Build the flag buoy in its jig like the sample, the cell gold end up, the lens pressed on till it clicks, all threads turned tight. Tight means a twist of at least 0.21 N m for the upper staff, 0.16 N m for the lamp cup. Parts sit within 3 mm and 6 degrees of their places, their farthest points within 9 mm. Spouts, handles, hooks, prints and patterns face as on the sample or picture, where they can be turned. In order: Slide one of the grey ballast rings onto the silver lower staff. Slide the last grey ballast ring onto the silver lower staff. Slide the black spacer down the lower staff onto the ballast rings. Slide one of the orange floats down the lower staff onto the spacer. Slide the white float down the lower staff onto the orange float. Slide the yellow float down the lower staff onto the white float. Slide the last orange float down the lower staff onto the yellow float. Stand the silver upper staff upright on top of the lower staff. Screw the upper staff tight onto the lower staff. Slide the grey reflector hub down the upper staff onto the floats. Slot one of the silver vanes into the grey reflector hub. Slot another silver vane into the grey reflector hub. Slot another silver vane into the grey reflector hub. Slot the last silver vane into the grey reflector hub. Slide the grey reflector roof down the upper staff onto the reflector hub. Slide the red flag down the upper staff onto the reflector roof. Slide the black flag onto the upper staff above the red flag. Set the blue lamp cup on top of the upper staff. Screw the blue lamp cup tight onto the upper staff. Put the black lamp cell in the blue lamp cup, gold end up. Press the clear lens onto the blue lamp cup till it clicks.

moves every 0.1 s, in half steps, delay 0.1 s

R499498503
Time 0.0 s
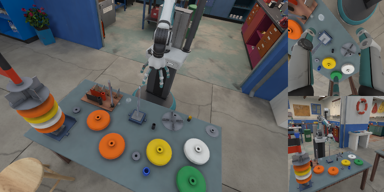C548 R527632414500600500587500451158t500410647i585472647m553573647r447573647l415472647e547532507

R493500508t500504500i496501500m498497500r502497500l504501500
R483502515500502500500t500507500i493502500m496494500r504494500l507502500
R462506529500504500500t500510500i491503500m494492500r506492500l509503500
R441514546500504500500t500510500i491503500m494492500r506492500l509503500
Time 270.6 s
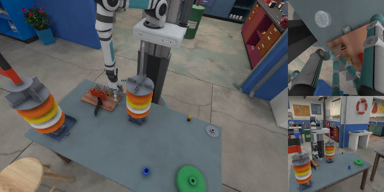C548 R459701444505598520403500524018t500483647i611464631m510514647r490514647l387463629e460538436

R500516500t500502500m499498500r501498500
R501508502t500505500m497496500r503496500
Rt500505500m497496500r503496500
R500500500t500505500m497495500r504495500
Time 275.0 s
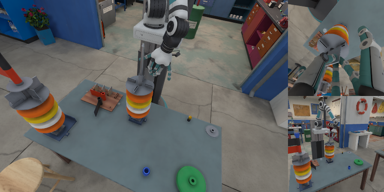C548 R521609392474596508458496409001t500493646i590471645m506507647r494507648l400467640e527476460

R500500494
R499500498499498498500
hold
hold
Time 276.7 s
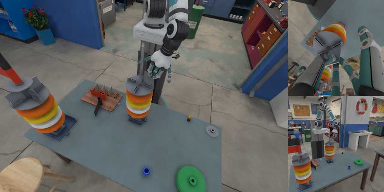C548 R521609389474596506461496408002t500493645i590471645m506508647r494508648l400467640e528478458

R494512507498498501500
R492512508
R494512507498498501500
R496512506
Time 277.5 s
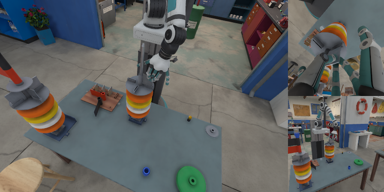C548 R520615390473596505462494408002t500493645i590471645m506508647r494508648l400467640e528479455

R499512503
R499508503
R499504503
R499502503
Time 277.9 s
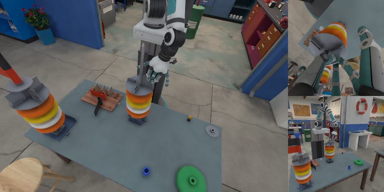C548 R520618390473596505462494408002t500493645i590471645m506508647r494508648l400467640e528480453

hold
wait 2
Rt500504498m496496497r503497498
Rt500500501m500499500r500499500
Rt500499500m500501500r500501500
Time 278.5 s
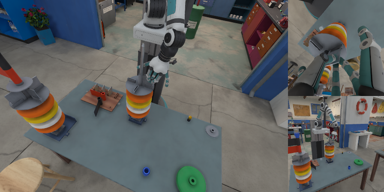C548 R520618390473596505462494408002t500493645i590471645m506508647r494508648l400467640e528480453

Rr500501499
Rt500499499m500501499r500501499
Rr499501499
R499488503t500495500i501499499m502503500r497504500l499500499
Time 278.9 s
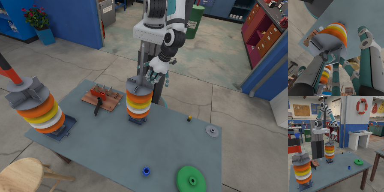C548 R520618390473596505462494408006t500491646i590471645m507509647r493509648l400467640e528480453

R497474503t500493501i512496493m503504500r497505500l494498495
R497460503i516495490r498504500l495498496
R499456503i517494488l488496490
R499466503t500498500
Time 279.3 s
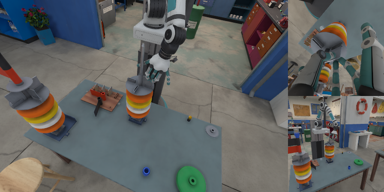C548 R519614390473596505462494408016t500485646i600468640m509513647r490513647l400467640e528478456

R499478503i507497494l492498494
R499488503i504499496
R499492503i503499497r500500499l496499497
Rl496499496
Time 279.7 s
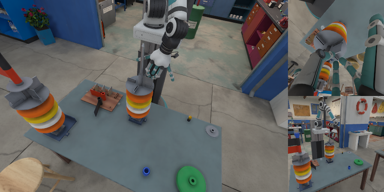C548 R520609390473596505462494408018t500483646i611464631m510514647r490514647l391465632e527477460

hold
Rl497499497
Rl498499498
R500498504
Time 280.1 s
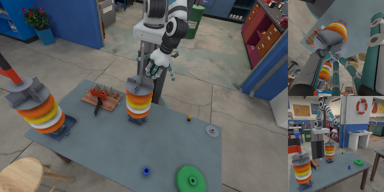C548 R520608390473596505462494408018t500483646i612463629m510514647r490514646l390464632e527477460

R503488512500504500500l497499497
R507474523499508498500
R513450542499514498500
R516430559499520498500
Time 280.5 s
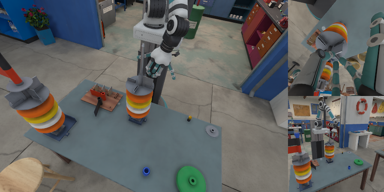C548 R520606392474596505460494409018t500483646i612463629m510514647r490514646l389464631e527475463

R511416569502526499500
R502410568502528499500
R488406561501530497500
R470406553501532497500
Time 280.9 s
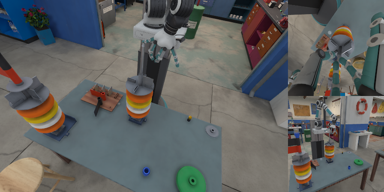C548 R523590405476597509445494417018t500483646i612463629m510514647r490514646l389464631e525470482

R446410537501536497500
R425418518502536499500
R409440494502536499500
R396468474502534499500
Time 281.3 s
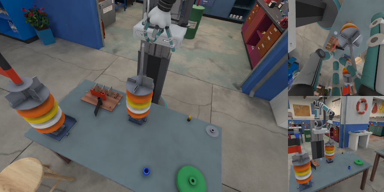C548 R513571414481597515426495433018t500483646i612463629m510514647r490514646l389464631e523469497

R394500459502532499500
R398524451500530500500
R405546453500528500500
R410562461500526500500
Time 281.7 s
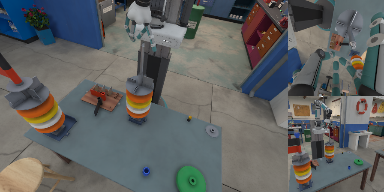C548 R493569406486597519412497452018t500483646i612463629m510514647r490514646l389464631e521470486

R419576471498524501500
R427586485498522501500
R434594502498522501500
R441598516498522501500
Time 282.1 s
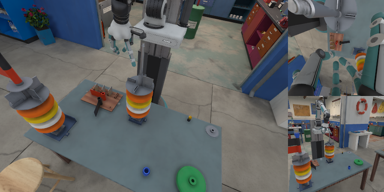C548 R474587400492597522404498471018t500483646i612463629m510514647r490514646l389464631e511475466

R449600530498520501500
R456600540498518501500
R463598548498516501500
R467596551498516501500
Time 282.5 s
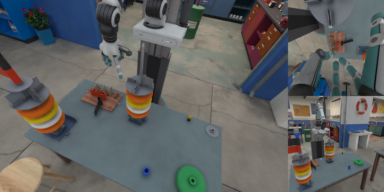C548 R465606405495597523401498484018t500483646i612463629m510514647r490514646l389464631e504479459

R468596554497516499500
R471596555497516499500
R472594557498516501500
R474594556500516500500
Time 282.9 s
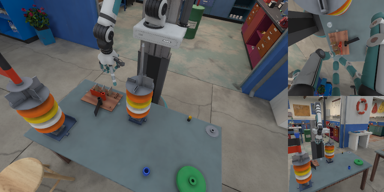C548 R458627415498598522400499496018t500483646i612463629m510514647r490514646l389464631e494485453

R473594555500516500500
R473596555498516501500
R473596555498516501500
R473596555498516501500
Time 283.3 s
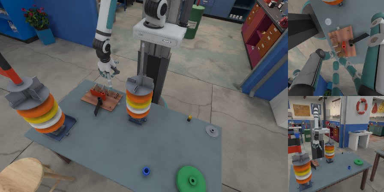C548 R452648427501598522400499509018t500483646i612463629m510514647r490514646l389464631e481495448

R472596553498516501500
R474596552498516501500
R473594550500516500500
R475590549500516500500
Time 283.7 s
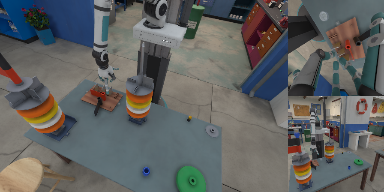C548 R446671439505598521402500522018t500483646i612463629m510514647r490514646l389464631e463515445

R479578543498514501500
R484560535499510503500
R490538524499506503500
R495522513
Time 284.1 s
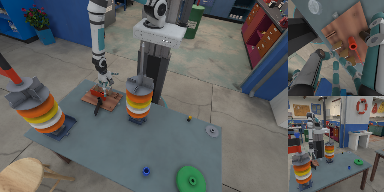C548 R442686447507598520405500531018t500483646i612463629m510514647r490514646l389464631e456525447

R497510508500502500500
R500504504
hold
hold
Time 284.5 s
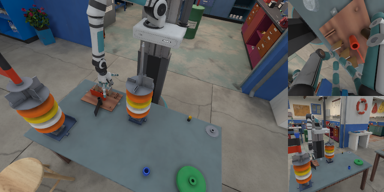C548 R441689449507598520405500532018t500483646i612463629m510514647r490514646l389464631e454528448

hold
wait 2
R504498498
hold
hold
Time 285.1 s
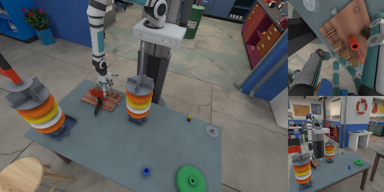C548 R441689448507598520405500532018t500483646i612463629m510514647r490514646l389464631e454528448

hold
R501510502
R501524502500502500500
R501534502
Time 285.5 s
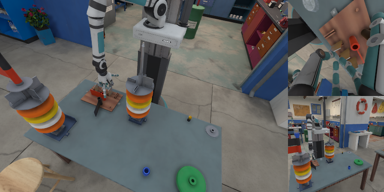C548 R441691448507598520405500532018t500483646i612463629m510514647r490514646l389464631e454529447

R501536502500502500500
R501536502
R503534501
R503532501498500501500
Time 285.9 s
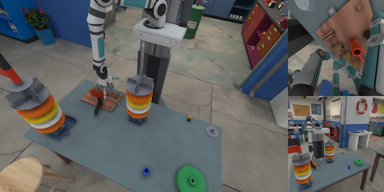C548 R441699448507598520406500534018t500483646i612463629m510514647r490514646l389464631e452536446

R501530502
R501522502
R500514500t500501500m498498499r501499500l498499498
R500508500t500505500m496495499r503497500
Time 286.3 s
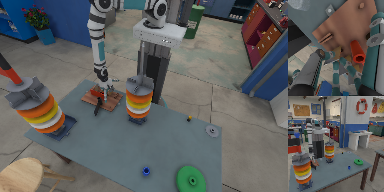C548 R441705448507598520406500534018t500483646i612463629m510513647r490514646l389464631e451543446

hold
R503500501t500505500m497496500r503496500l499500499
Rt500505500m497496500r503496500
Rt500505500m497496500r503496500
